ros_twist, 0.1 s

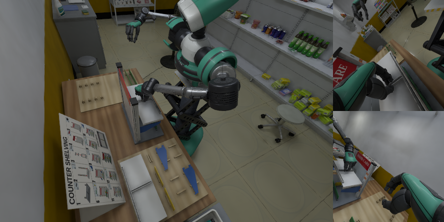R 301 -355 1094, 34 40 -85, 75 43 50, 22, tips 15 28 124, 24 66 125, 6 65 125, -10 41 66, -21 39 60. L 377 46 929, 8 -7 -99, 6 100 -6, 4, tips 15 -37 124, 24 -57 126, 7 -56 125, -10 -43 56, -22 -42 50. Base. Camera 606 669 1582, -36 -56 -75, -89 45 9

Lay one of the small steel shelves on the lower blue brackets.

right_twist: {linear: {x: 0.000, y: 0.000, z: 0.000}, angular: {x: 0.00, y: 0.00, z: 0.00}}
right_gripper: {position: 0.022}
right_thumb: {thumb_x: 0.000, thumb_y: 0.000, thumb_z: 0.000}
right_index: {index_x: 0.000, index_y: 0.000, index_z: 0.000}
right_middle: {middle_x: 0.000, middle_y: 0.000, middle_z: 0.000}
right_ring: {ring_x: 0.000, ring_y: 0.000, ring_z: 0.000}
right_little: {little_x: 0.000, little_y: 0.000, little_z: 0.000}
left_twist: {linear: {x: 0.000, y: 0.001, z: -0.021}, angular: {x: 0.00, y: 0.00, z: 0.00}}
left_gripper: {position: 0.000}
left_thumb: {thumb_x: 0.000, thumb_y: 0.000, thumb_z: 0.000}
left_index: {index_x: 0.000, index_y: 0.000, index_z: 0.000}
left_middle: {middle_x: 0.000, middle_y: 0.000, middle_z: 0.000}
left_ring: {ring_x: 0.000, ring_y: 0.000, ring_z: 0.000}
left_little: {little_x: 0.000, little_y: 0.000, little_z: 0.000}
cmd_vel: {linear: {x: 0.000, y: 0.000}, angular: {z: 0.00}}
